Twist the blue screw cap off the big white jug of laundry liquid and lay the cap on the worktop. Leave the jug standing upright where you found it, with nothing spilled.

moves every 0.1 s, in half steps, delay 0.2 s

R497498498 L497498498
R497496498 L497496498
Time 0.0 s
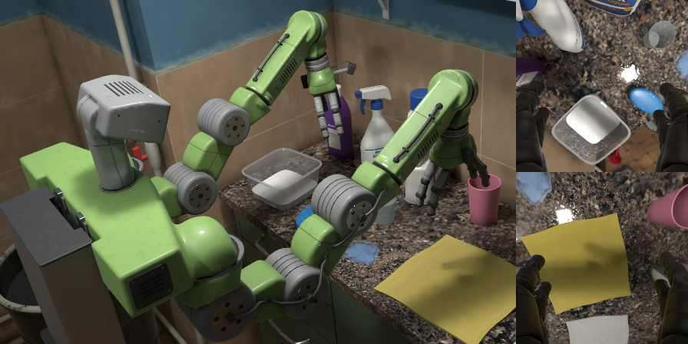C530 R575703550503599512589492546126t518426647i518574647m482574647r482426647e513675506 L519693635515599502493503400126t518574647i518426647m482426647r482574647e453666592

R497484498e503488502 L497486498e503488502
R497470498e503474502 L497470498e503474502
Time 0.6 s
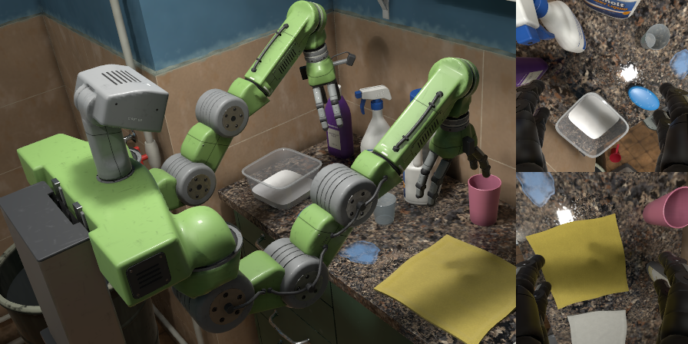C530 R575694550503599511589492546126t518426647i518574647m482574647r482426647e513666506 L519684635515599502493503400126t518574647i518426647m482426647r482574647e453657592

R498456499e505458503 L497456498e503458502
R498454499e503456502 L498454496e503456502
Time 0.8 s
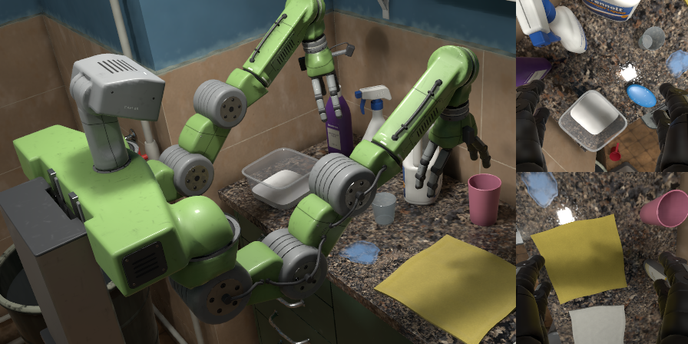C530 R575688550503599511589492546126t518426647i518574647m482574647r482426647e513661506 L519678635515599502493503400126t518574647i518426647m482426647r482574647e453652592

R497454498e503456502 L498454496e503456502
R495454497e503460502 L497456498e505460503
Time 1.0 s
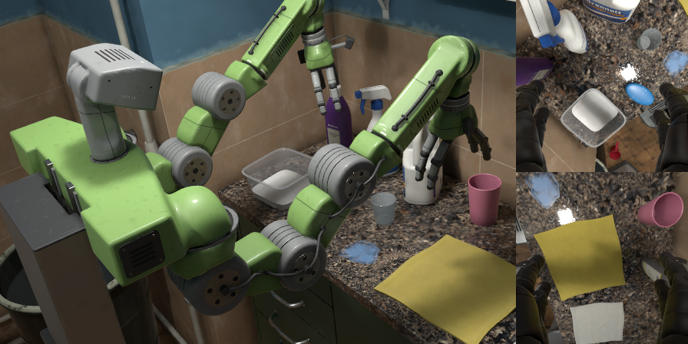C530 R575684550503599511589492546126t518426647i518574647m482574647r482426647e514656506 L519674635515599502493503400126t518574647i518426647m482426647r482574647e453647592

R495456497e505460503 L495456497e505460503
R497458498e505462503 L495458497e503462502
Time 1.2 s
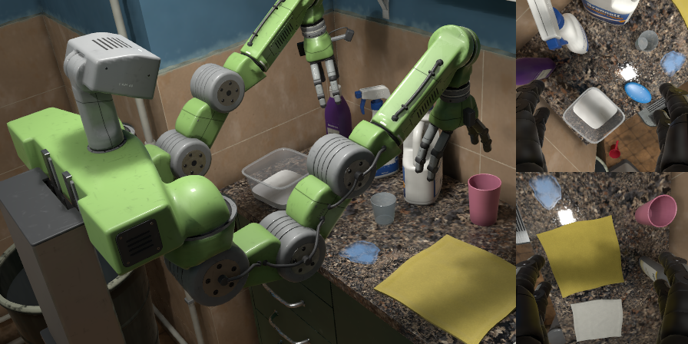C530 R575679550503599511589492546126t518426647i518574647m482574647r482426647e513651506 L519669635515599502493503400126t518574647i518426647m482426647r482574647e453642592

R497462498e505466503 L497462498e505466503
R497472498e504474505 L497472498e504474505
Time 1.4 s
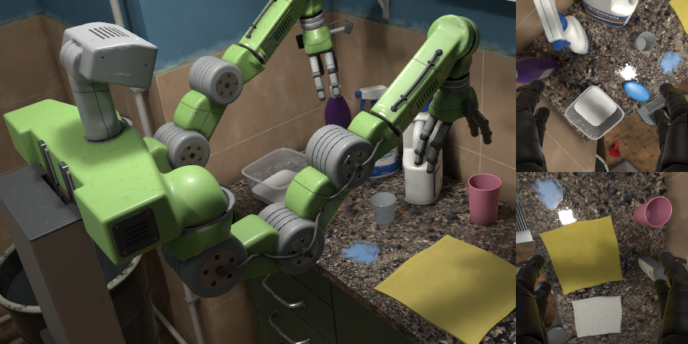C530 R575675550503599511589492546126t518426647i518574647m482574647r482426647e514647506 L519665635515599502493503400126t518574647i518426647m482426647r482574647e453638592

R497486498e504486505 L497486498e504488505
hold
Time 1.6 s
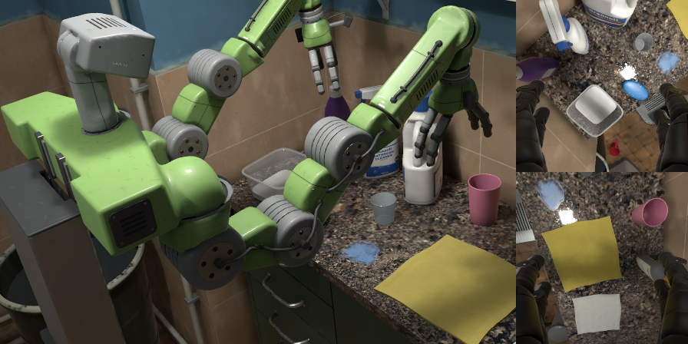C530 R575672550503599511589492546126t518426647i518574647m482574647r482426647e513644506 L519661635515599502493503400126t518574647i518426647m482426647r482574647e453634592

hold
hold
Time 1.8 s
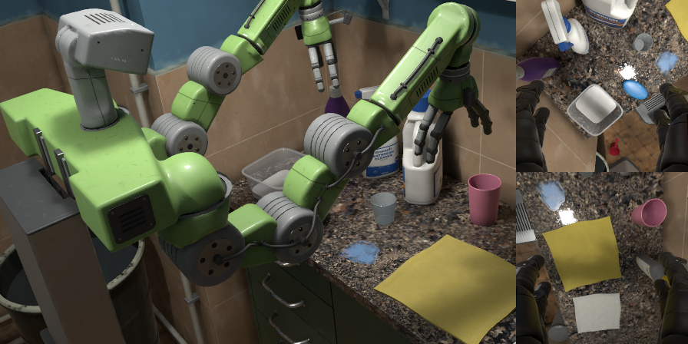C530 R575672550503599511589492546126t518426647i518574647m482574647r482426647e513643506 L519661635515599502493503400126t518574647i518426647m482426647r482574647e453634592

hold
R496500500502496497500t500502500i500499500m500499500r500501500 L495498497501504498500t500498500i500502500m500502500r500498500
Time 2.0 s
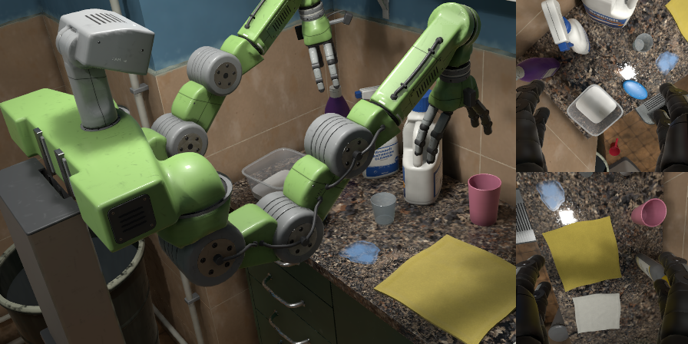C530 R575672550503599511589492546126t518426647i518574647m482574647r482426647e513643506 L519661635515599502493503400126t518574647i518426647m482426647r482574647e453634592

R496502500503490492500t500505500i500495500m500495500r500505500 L495498497504512498500t500493500i500507500m500507500r500493500
R496506502506480487500 L495498497507522497500t500488500i500512500m500512500r500488500
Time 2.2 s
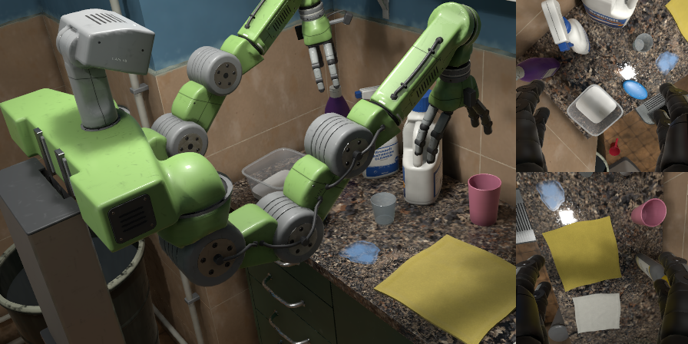C530 R575672550504599512588491547126t518427647i518573647m482573647r482427647e513644506 L519661635516599502492503400126t518574647i518426647m482426647r482574647e453634592

R496510507508470479500t500504500i500496500m500496500r500504500 L498498496509532496500t500489500i500511500m500511500r500489500
R496516510509460470500t500504501i500494502m500494502r500506502 L498500496514546497500t500491500i500511500m500511500r500489500
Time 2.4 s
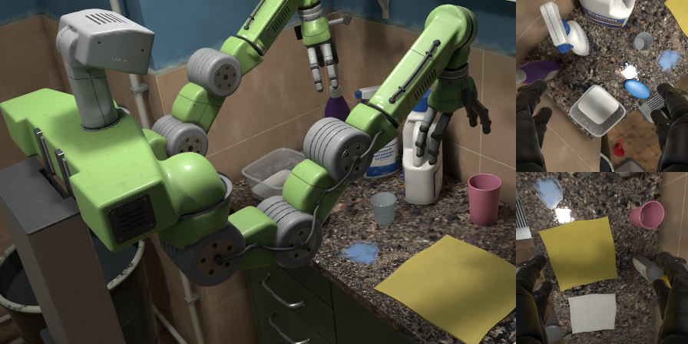C530 R575672551508599514584486552123t518431647i518569647m482569647r482431647e512647505 L519661635517599503484505401118t518567647i518433647m482433647r482567647e453636592

R495518511507452462500t500515503i500476504m500476504r500524504 L495500497518556497500t500494500i500511500m500511500r500489500
R496522514506444452500t500501500i500498500m500498500r500502500 L495498497521566497500t500495500i500511500m500511500r500489500
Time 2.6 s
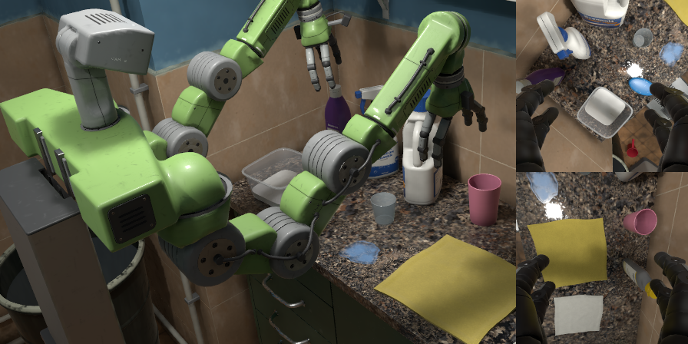C530 R575674552516597519573475563119t518433647i518568647m482568647r482432647e510656505 L519661635519598505468510406104t518560647i518440647m482440647r482560647e453639592

R497526517503440446500t500509502i500485502m500485502r500515502 L495498497524572499500t500495500i500510500m500510500r500490500
R497530520498440440500t500492498i500512497m500512497r500488497 L495500497526574500500t500494500i500504500m500504500r500496500
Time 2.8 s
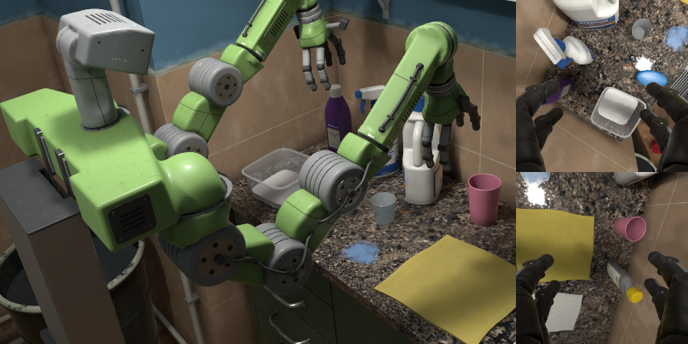C530 R576676554528592526553462576098t518441649i518555650m482555650r482445650e508667504 L519661635522597507447518417094t518557647i518447647m482447647r482553647e453643592

R501532522492442436500 L496500495528576501500t500492500i500503500m500503500r500497500
R500536526489446434500i500512497m500512497r500488497e449592480 L498500496529576502500t500499500i500507500m500507500r500493500
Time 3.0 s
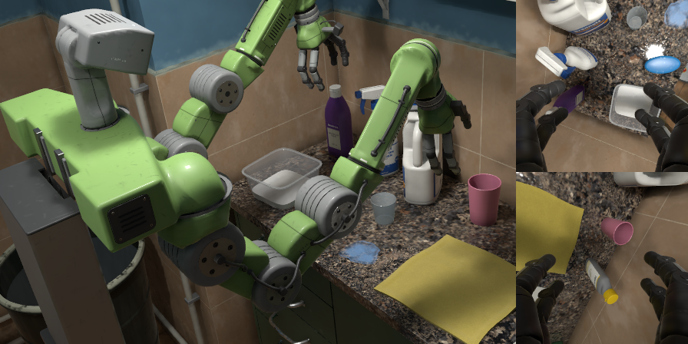C530 R576680557544582535518453587105t518438648i518558649m482558649r482442649e504680503 L519661635525596511422527443085t518552647i518451647m482451647r482549647e453646591

R499540528486448432500 L497500498531574503500t500485499i500529496m500529496r500471496
R501540529481454429500 L495498497531574503500t500499500i500500499m500500499r500500499
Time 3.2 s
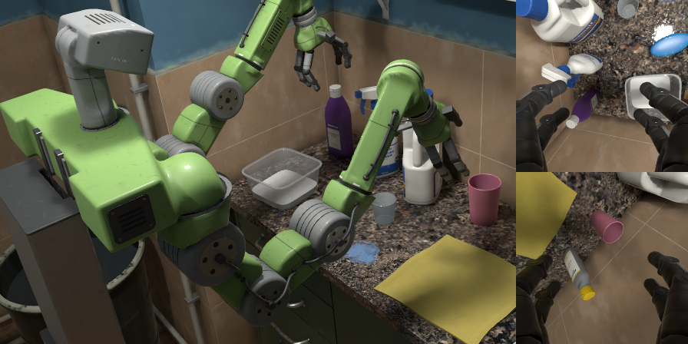C530 R577683559553575540496455589116t518433647i518565648m482565648r482435648e498690502 L519661635527595514412531464081t518550647i518453647m482453647r482547647e453650590

R501540529477458427500 L495498497533574504500t500499500i500493500m500493500r500507500
R501542529475464426500e471552486 L497500498534574507500e497526493
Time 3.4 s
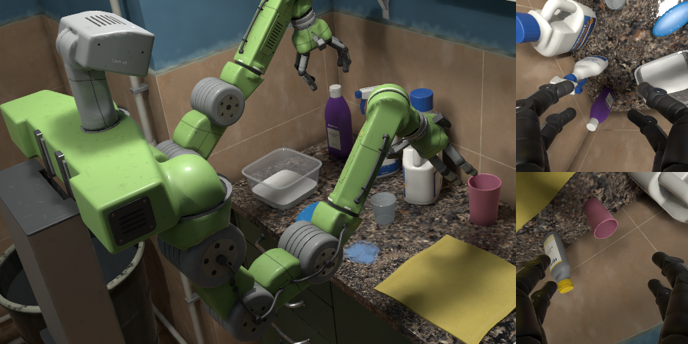C530 R577687563563563546469466589118t518433647i518567647m482567647r482434647e492700499 L519661635531594517406532493058t518543647i518468645m482468645r482532645e452654590

R504542528472470424500e466534483 L497500498537572509500e494520491
R503540525471474421500e465528481 L498498496537570509500e494520491
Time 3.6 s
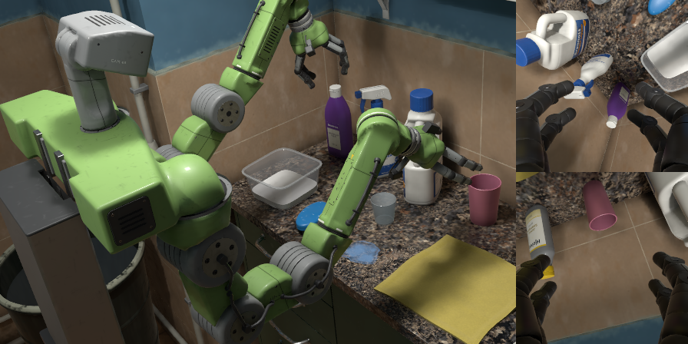C530 R578691566571550550450486585118t518433647i518567647m482567647r482433647e487708496 L519661635534592520407529523075t518547647i518455647m482455647r482545647e452657590

R500542523471480421500e466528479 L498500496537568509500e494522491
R499536521473486426500 L498500496534562509500
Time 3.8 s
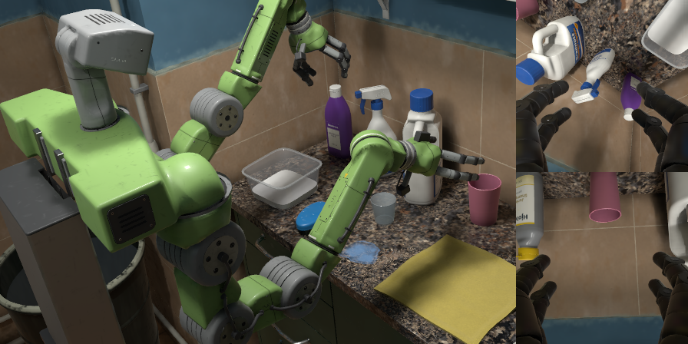C530 R579695569578535552441511580118t518433647i518567647m482567647r482433647e480713493 L519661635537590523416521550077t518547647i518453647m482453647r482547647e451659588

R500534519473492434500 L497500498533556511500
R504528517477498443500 L498500499529548511500e490508489
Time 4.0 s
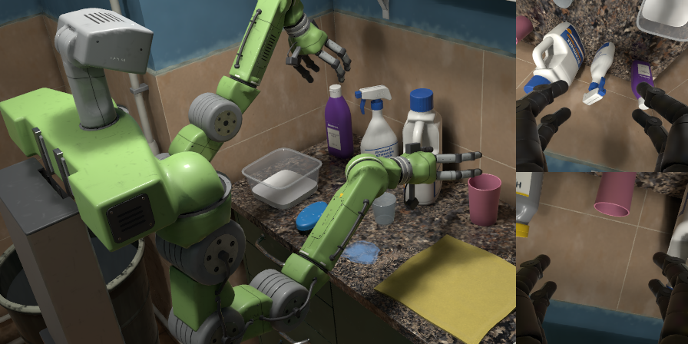C530 R579698572582519554443535574118t518433647i518567647m482567647r482433647e475717490 L518661635540588526430511570078t518547647i518453647m482453647r482547647e450662588

R504524517480500452500e497524501 L499500497524540508500e484498488
R502518513484500462500 L497498498520532505500
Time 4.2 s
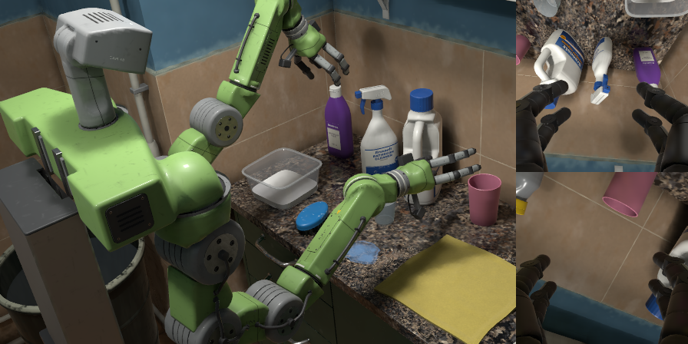C530 R579701574584506554452554569118t518433647i518567647m482567647r482433647e474721489 L519661635541587528444500583078t518547647i518453647m482453647r482547647e449663587

R499514509487502471500 L497496498516524505500
R501510506491502480500 L498500496511516505500
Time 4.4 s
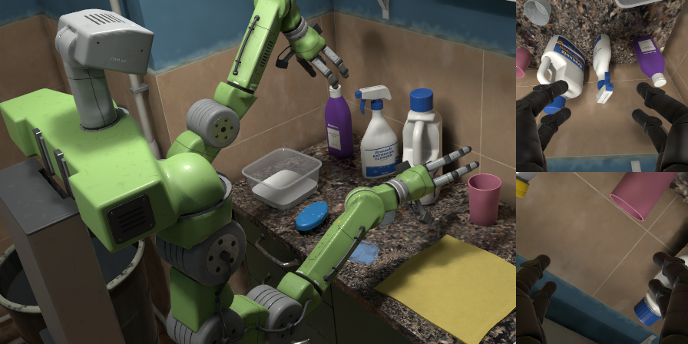C530 R580703576584496554462566564118t518433647i518567647m482567647r482433647e473723489 L519661635543585530457491590078t518547647i518453647m482453647r482547647e448664586

R500506504496500488500 L498498496506510501500
R499500502499500494500
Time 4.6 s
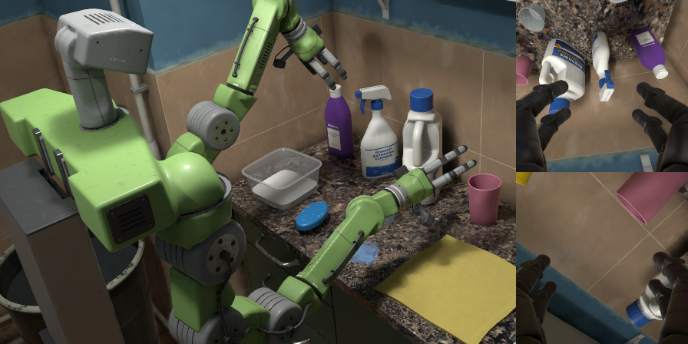C530 R580704577584492554467571563118t518433647i518567647m482567647r482433647e473725489 L519661635543585530462487591078t518547647i518453647m482453647r482547647e448665586

hold
hold
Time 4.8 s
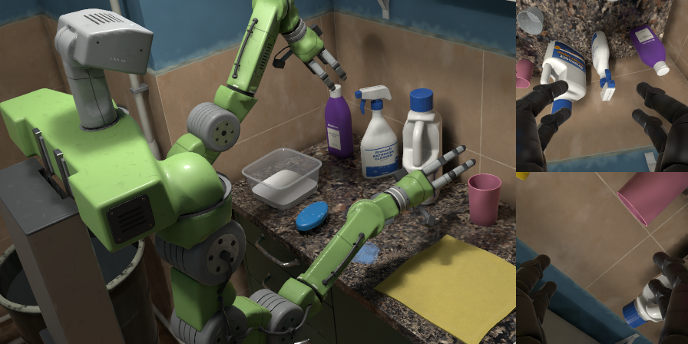C530 R580705577584491554468571562118t518433647i518567647m482567647r482433647e473726489 L519661635544585530463486592078t518547647i518453647m482453647r482547647e448665586

hold
hold
hold
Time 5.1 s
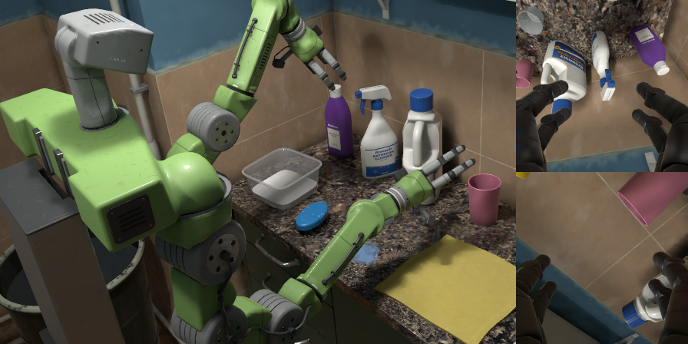C530 R580704577584491554468571562118t518433647i518567647m482567647r482433647e473726489 L518661635544585530463487592078t518547647i518453647m482453647r482547647e448665586

R500498496 L498498496
R499498494
hold
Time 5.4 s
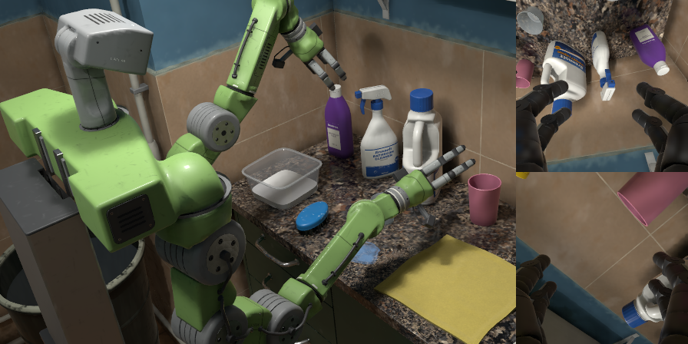C530 R580704577584491554468571562118t518433647i518567647m482567647r482433647e473726489 L518661635544585530463487592078t518547647i518453647m482453647r482547647e448665586

L497498498
hold
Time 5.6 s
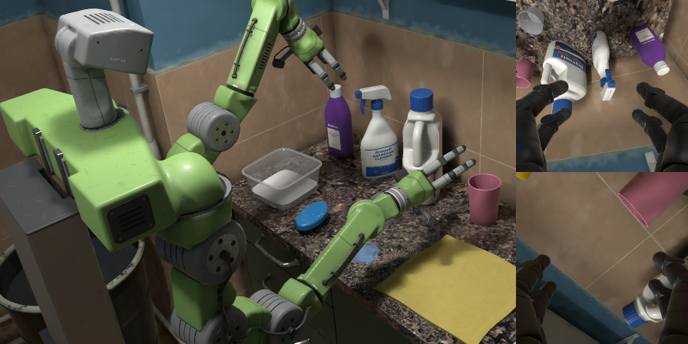C530 R580704576584491554468571562118t518433647i518567647m482567647r482433647e473726489 L518661635544585530463487592078t518547647i518453647m482453647r482547647e448665586

R498498499
R500490500497500493500
R499472502488500478500
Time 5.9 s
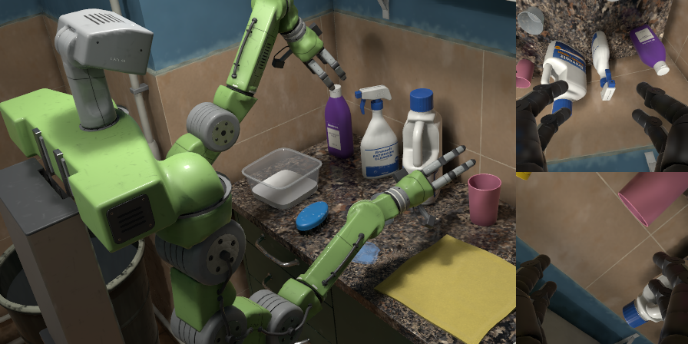C530 R580704576584491554468571562118t518433647i518567647m482567647r482433647e473726489 L518661635544585530463487592078t518547647i518453647m482453647r482547647e448665586

R496450510476500459500
R490430520461498441500
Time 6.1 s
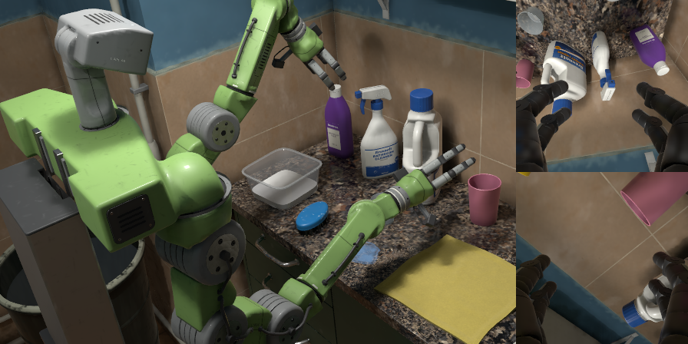C530 R580702577583487554473576559118t518433647i518567647m482567647r482433647e474726490 L518661635544585530463487592078t518547647i518453647m482453647r482547647e448665586

R478422531449496423500
R464430546436494410500
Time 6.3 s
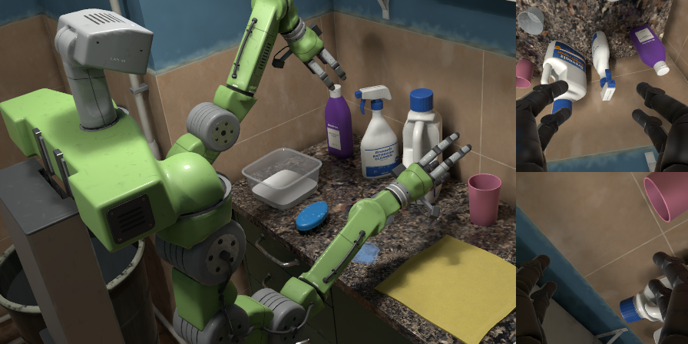C530 R579694579579478557490587548118t518433647i518567647m482567647r482433647e475725491 L518661635544585530463487592078t518547647i518453647m482453647r482547647e448665586

R453452560424492403500e523476512
R446482568413488401500e524476510
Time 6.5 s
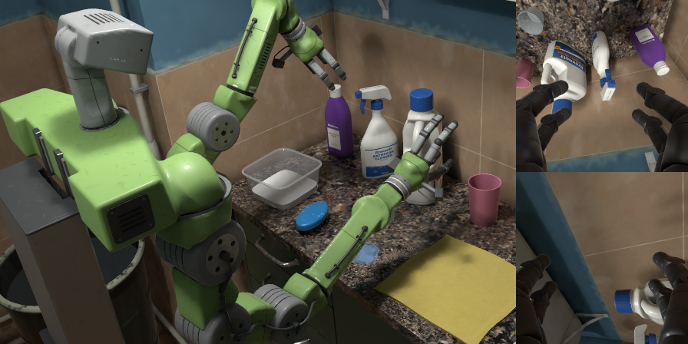C530 R575687584569468565519595526118t518433647i518567647m482567647r482433647e477723492 L518661635544585530463487592078t518547647i518453647m482453647r482547647e448665586

R449522567406486404500
R461556556407486411500
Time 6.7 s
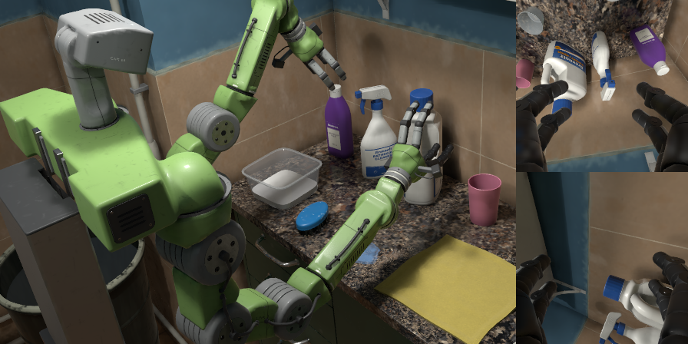C530 R569684592555468577553585498118t518433647i518567647m482567647r482433647e479720493 L518661635544585530463487592078t518547647i518453647m482453647r482547647e448665586

R476580539409486422500
R491588518415488436500
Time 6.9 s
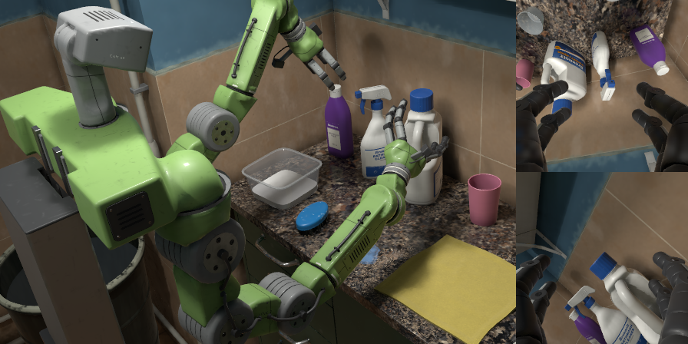C530 R564692600540485590582550472118t518433647i518567647m482567647r482433647e481718494 L518661635544585530463487592078t518547647i518453647m482453647r482547647e448665586

R503582499427490450500
R506564490444492465500
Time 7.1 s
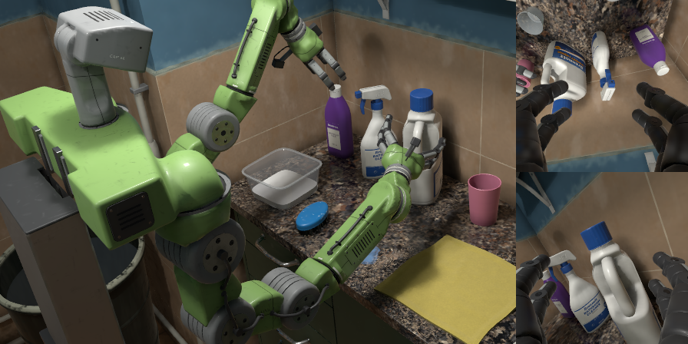C530 R563700602536500593590527466118t518433647i518567647m482567647r482433647e483716494 L518661635544585530463487592078t518547647i518453647m482453647r482547647e448665586

R505540489463494480500
R503518492484498492500
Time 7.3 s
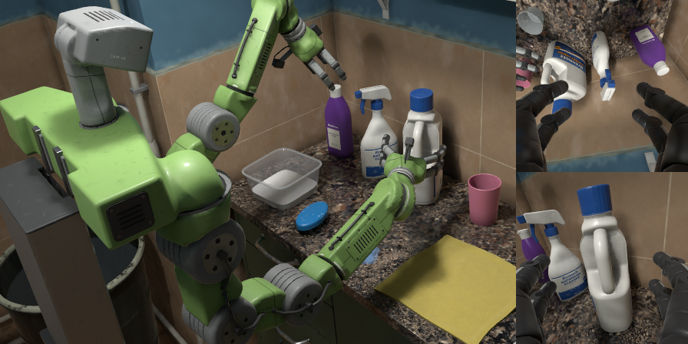C530 R564708601534515593593506465118t518433647i518567647m482567647r482433647e484714495 L518661635544585530463487592078t518547647i518453647m482453647r482547647e448665586

hold
hold
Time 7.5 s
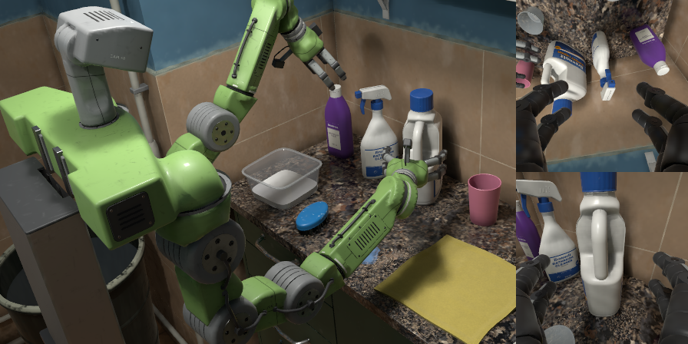C530 R565711600534520592594500465118t518433647i518567647m482567647r482433647e485714495 L518661635544585530463487592078t518547647i518453647m482453647r482547647e448665586

hold
hold
hold
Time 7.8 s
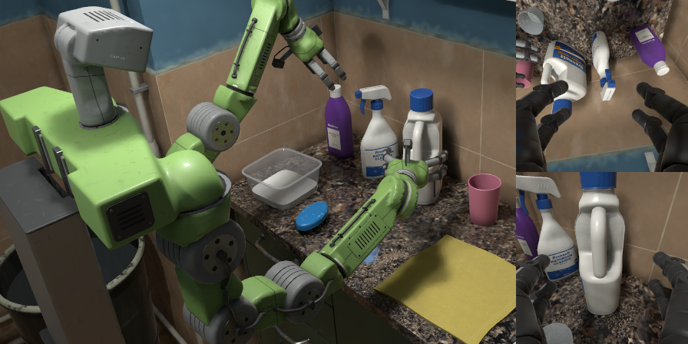C530 R565711600534521592594500465118t518433647i518567647m482567647r482433647e485714495 L518661635544585530463487592078t518547647i518453647m482453647r482547647e448665586

R496498500
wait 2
R501498510
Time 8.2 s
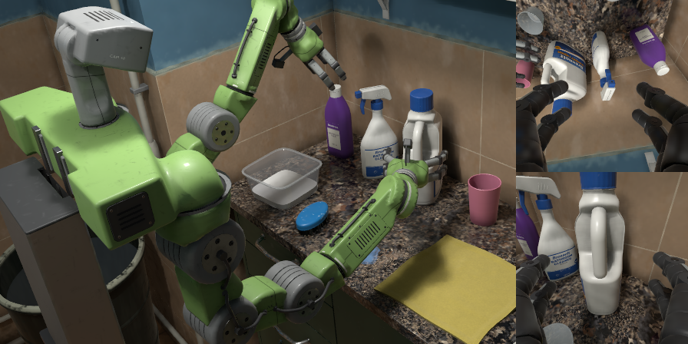C530 R565711600534521592594500465118t518433647i518567647m482567647r482433647e485714495 L518661635544585530463487592078t518547647i518453647m482453647r482547647e448665586

R505500522498500499500
R511506542
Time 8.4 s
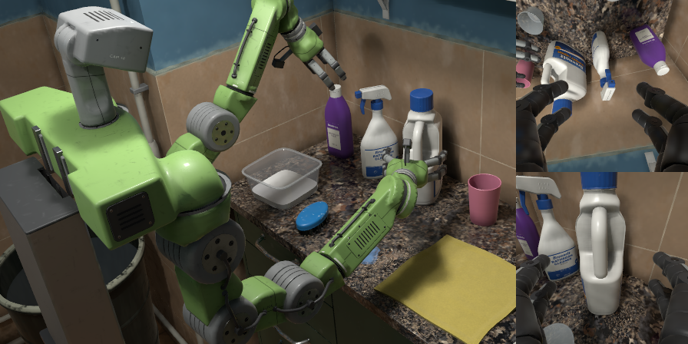C530 R565711601534520592594500465118t518433647i518567647m482567647r482433647e485714495 L518661635544585530463487592078t518547647i518453647m482453647r482547647e448665586

R518510558
R524512571
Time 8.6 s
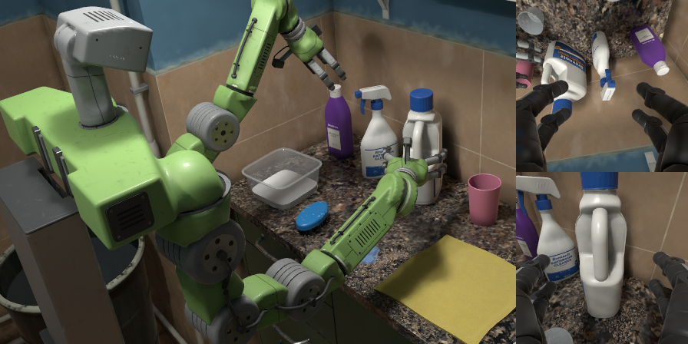C530 R566711604534521592594500465118t518433647i518567647m482567647r482433647e487712498 L518661635544585530463487592078t518547647i518453647m482453647r482547647e448665586

R525514574
R522512563
